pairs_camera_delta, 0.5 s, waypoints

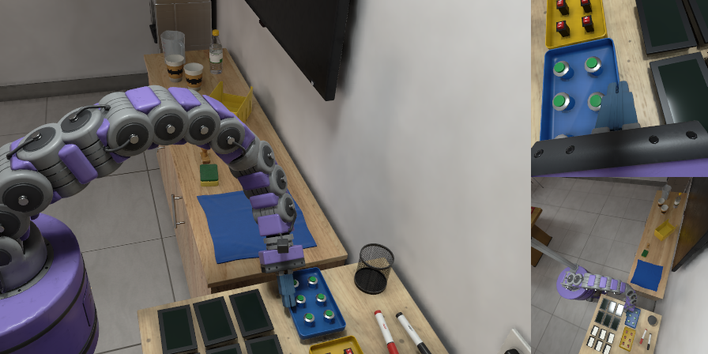R 53 286 1141, 16 98 -9, -96 13 -26, 2. Base. Camera 966, 5 -79 -62

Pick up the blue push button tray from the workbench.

position x=-12 y=-72 z=-5 rotation rx=-0.1 ry=+0.7 rz=+0.3 grip=-2 | base forward=+0 left=+0 turn_left=+0.0
